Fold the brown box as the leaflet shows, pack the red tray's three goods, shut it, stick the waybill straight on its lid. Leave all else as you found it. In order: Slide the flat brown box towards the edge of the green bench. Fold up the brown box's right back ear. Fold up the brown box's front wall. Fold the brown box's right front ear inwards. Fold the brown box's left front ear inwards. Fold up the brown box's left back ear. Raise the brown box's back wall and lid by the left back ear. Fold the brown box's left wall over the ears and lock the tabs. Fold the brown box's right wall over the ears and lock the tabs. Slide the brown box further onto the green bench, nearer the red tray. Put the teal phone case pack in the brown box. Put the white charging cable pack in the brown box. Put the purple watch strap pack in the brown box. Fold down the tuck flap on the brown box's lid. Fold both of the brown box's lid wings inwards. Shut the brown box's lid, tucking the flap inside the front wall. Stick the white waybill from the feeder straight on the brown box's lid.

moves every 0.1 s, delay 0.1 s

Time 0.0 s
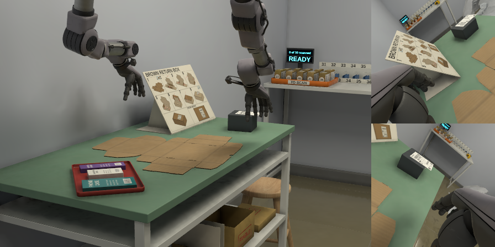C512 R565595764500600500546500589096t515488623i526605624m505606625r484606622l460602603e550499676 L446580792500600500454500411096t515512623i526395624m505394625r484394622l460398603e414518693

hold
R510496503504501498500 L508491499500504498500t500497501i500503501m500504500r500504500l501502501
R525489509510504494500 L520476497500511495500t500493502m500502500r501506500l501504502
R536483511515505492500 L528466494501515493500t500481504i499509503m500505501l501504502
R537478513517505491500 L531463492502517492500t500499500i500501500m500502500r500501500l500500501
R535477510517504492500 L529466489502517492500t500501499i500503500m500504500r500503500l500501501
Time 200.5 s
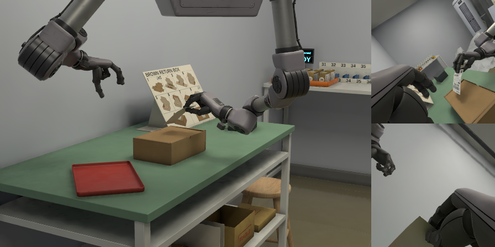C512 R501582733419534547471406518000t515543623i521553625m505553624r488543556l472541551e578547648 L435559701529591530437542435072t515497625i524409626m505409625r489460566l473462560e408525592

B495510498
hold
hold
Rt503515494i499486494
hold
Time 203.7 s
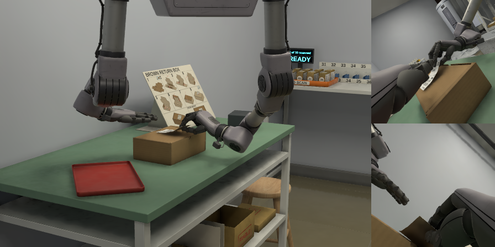C512 R498600735420537547468407519000t515543623i521553625m505553624r488543556l472541551e570548660 L455605713532591525427541445030t555396574i530356597m505346601r480355598l456378586e449548619

hold
hold
R501500501
hold
hold
hold
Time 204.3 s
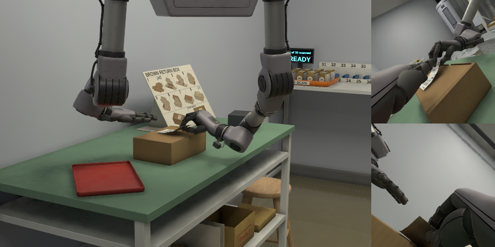C512 R499600735420537547468407519000t515543623i521553625m505553624r488543556l472541551e570548660 L455605713532591525427541445030t556396574i530356597m505347602r480355598l456378586e449548619

L509505515
L519510530
L526511540
L524511536
L519513529
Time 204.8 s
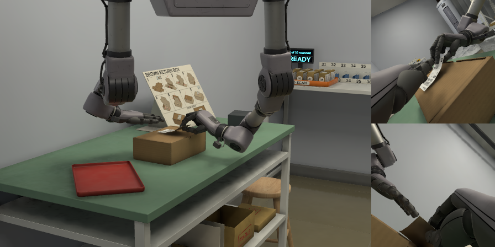C512 R499600735420537547468407519000t515543623i521553625m505553624r488543556l472541551e570548660 L464609727533591525427541445030t556396574i530356597m505347602r480355598l456378586e455547634

L515515523
Rt502514494 L509518514
L505521507
L501519502
L500515500
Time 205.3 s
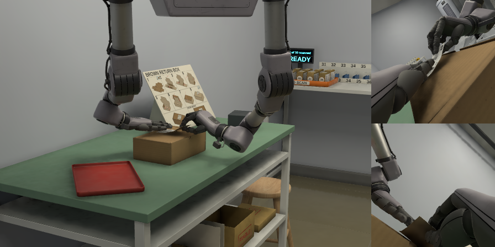C512 R499600735420537547468407519000t515543623i521553625m505553624r488543556l472541551e570548660 L468619734533591524427541445030t556396574i530356597m505347602r480355598l456378586e456545645

L499512500
L499512499
L499509499i500503503
Li500503503
Lt499500500i500503503m500503504r500503503
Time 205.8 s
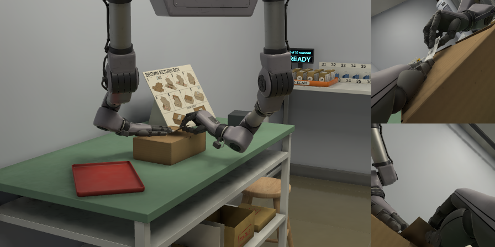C512 R499600735420537547468407519000t515542623i521552625m505553624r488543556l472541551e570548660 L468622734534590526428543445032t556396574i531355594m505344599r480353595l456378586e453544648

Lm500504504r500503504
Rt501511496i499490496m500495498 Li500504504r500504504
Rt500504499i500496499m500498499 Lm500504504r500504505
Rt500499500i500501500m500501500 Lt499500500
Lm500504505r501504505
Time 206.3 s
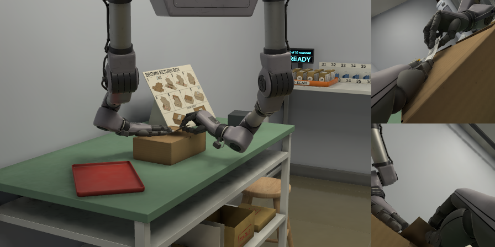C512 R499600735420537547468407519000t515542623i521553626m505553625r488543556l472541551e570548660 L468622734534590526428543446031t555396574i531355594m505345600r480354596l456378586e453544648

Rt500499500i500501500m500501500 Lt499499500
Rt500499500i500501500m500501500
Rt500497500i500503500m500503500 Lm500505506r501505505
Rt500491500i501508500m500507500r500499503l500499502 Lt501501500
Rt499485501i501511500m500510501r500499505l501498505 Lm500506507r501506506
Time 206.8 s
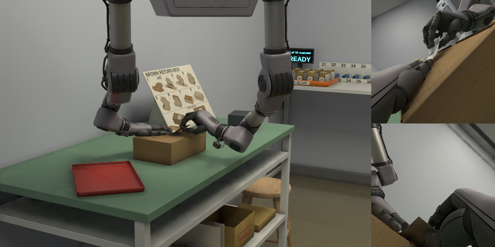C512 R499600735420537547468407519004t516538623i521557626m505557625r488543556l472540551e570548660 L468622734534590527428543446030t554395574i530356595m505345600r480354596l456378586e453544648

Rt499483501i501510500m500509501r500499505l501497505
Rt499486500r500499505l500498505 Lt501500501i500503504m500506507
Rt499490500r500499505l500499504 L499506498497499502500m500506507r501506507
Rr500499504 Li500503505
R501503498 Lt501500500i499505506
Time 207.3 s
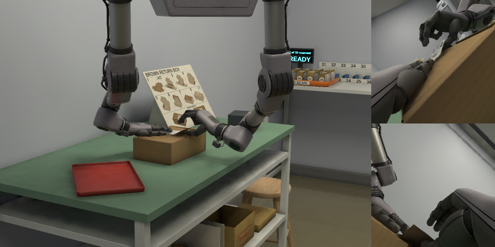C512 R498599736420537547468407519026t516526623i522567626m505566626r489541565l473537559e570548660 L468621734534590527428543446031t555396575i530356596m505346601r480355597l456378586e453544648

R501503498t498489501i500502500m500503500r500499501l500500501 Lm500506506
R500501498499500499500t498487500i500504500m500505500 Li500503504
R500498497499500498500t498486500 Lt501500500i499504505m500506506
R500495497498500497500t497487500 L499506497i499504504m500506507
R501494497498500496500 Lt499500500i499505505
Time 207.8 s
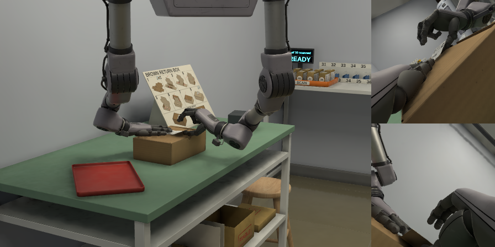C512 R498598735421540547465408520039t515517624i523571626m505571626r489540566l473537559e571548657 L468621735534590527428544446031t557397574i530356596m505346601r480355597l456378586e453544648

R503493496497500496500 Li499504504
R507493495497500496500t499499501 Li499505505
R513493492496500494500t500502501 Lm500506506
R517492489495500492500t501504501 Lt499500500
R521491485493500488500t501505500
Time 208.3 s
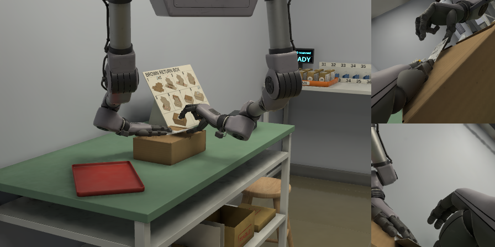C512 R502595733425550544457413525042t514515625i523571626m505571626r489540566l473537559e576547647 L468621735534590527428544446030t555396574i530357597m505346602r480355597l456378586e453544648

R525489482491500486500t501505500 Lt501500500i499505505m500506506
R528487481490500484500t501505499 Lt503500500m500506506
R526488484491500485500t501504499 Lt502500500i499505506
R516492490495501491500t501504499 Lt499500500i499504505
R506497496
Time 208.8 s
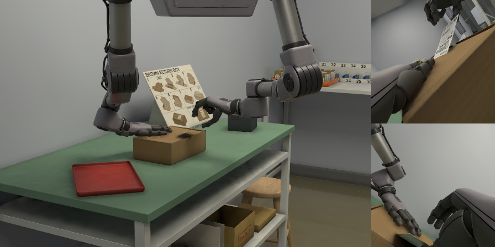C512 R515590725440572535438430536035t515522624i523571626m505571626r489540566l473537559e585542631 L468621734534590527428544446029t556396574i530357597m505347602r480355597l456378586e453544648

hold
hold
Lt499499500
hold
Lt500499500
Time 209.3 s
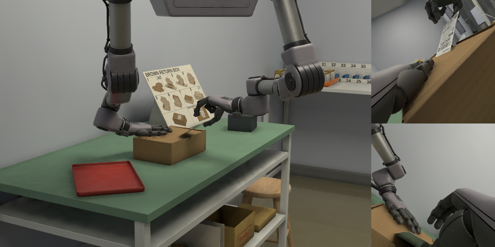C512 R515590725440572536438430536033t515523624i523571626m505571626r489540566l473537559e586542631 L468621734534590527428544446029t555396574i530357597m505347602r480355597l456378586e453544648

R499501499t500500501 Lt501500500
Li499504504
Rt500499501 Lm500506507
Rt500499500 Lr501506507
Lt501500500
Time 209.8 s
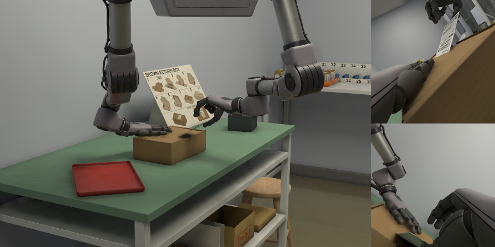C512 R515590725440572536438430536034t515522625i523571626m505571626r489540566l473537559e585542631 L468621734534590527428544446029t556396574i530357597m505347602r480355597l456378586e453544648

Lt499500500
Rt500501500i500497500m500497500 L499504497t500501500m500506506
R500500499501500501500i499494500m500494500 L496489494t497499500r501507507
R500501499502500503500 L492473488t494498500
R500502499502500505500i499494500m500494500 L483468474t499499500i500499500m500502502r501505504
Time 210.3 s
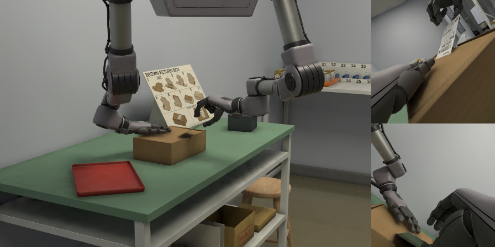C512 R514590725439570536439429536029t515523625i522566626m505566626r489540566l473537559e586542632 L466616732533591526428542445024t554395574i530361601m505352607r481361604l456378586e455546642

R500501500503500506500i499494500m500494500 L476472463t501500500i500497497m500496496r500496495
R499501500503500505500i499494500m500494500 L472477455t503501500i500497497m500495495r499493493
R499502500503500505500i499494500m500494500 L474480458i500498497
R500501500503499505500i499494500m500494500 L484487474t501501500i500497496m500498498
R500501501503499505500i499493500m500494500 L493495489t500501500
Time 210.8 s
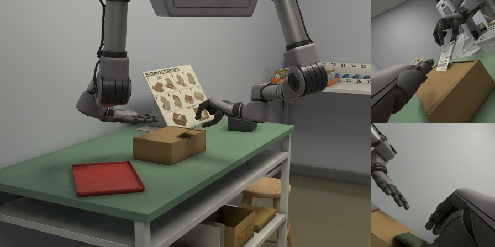C512 R514591725432562540446422532019t515523625i521557626m505557626r489540566l473537559e589542635 L455605714532591525428540444028t556396574i530359600m505347603r480355598l456378586e449548619

R501501501503500505500i499493499m500494499 L500499499t500500501
R500501501503500505500t500506499i500498499m500498499
R500501500502500503500t500512498i500497498m500497498r500500499l500501499 Lt500499500
Rt501519495i500495497m500495496r500500497l500500497
Rt502520494i499492497m500493496
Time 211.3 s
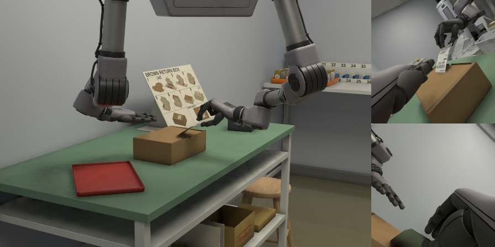C512 R514591726429556542451417529001t515534623i521550624m505550623r489540565l473538558e589542638 L455605713532591525428541444029t556396574i530359600m505347602r480355598l456378586e449548619

Rt502513495i500494497r500500497l500500498 Lt498499500
Rt501511497i499491497m500494498r500500497l500500498 Lt496499500
Rt501512497i499490497m500493498l500500498
Rt501512496r500500497l500500498 Lt500501500
Rt501515495i499488496m500492497r500501497l500500498 Lt503501500
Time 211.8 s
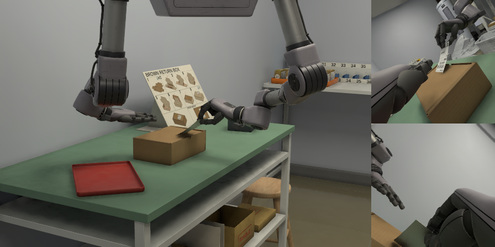C512 R514591725429556542451417529000t516537623i520548625m505547623r489540560l473538555e589542638 L455605713532591525428541444028t553395574i530359600m505347602r480355598l456378586e449548619

Rl500501498
Rt501516494i499488495m500492496r500501498l500501498
Rt502517494r500501498l500501498
hold
hold
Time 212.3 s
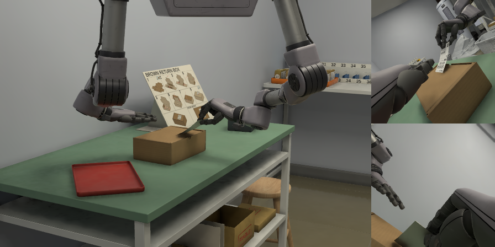C512 R514591725429556542451417529000t515536623i520547624m505546624r488542556l473539552e589542638 L455605713532591525428541444029t556396574i530359600m505347602r480355598l456378586e449548619

R494495503504500506500t502518493r500501499l500501499
R488491507507501512500
R482491511508502513500 L499500500
R478494513506501510500
R475498516504500506500
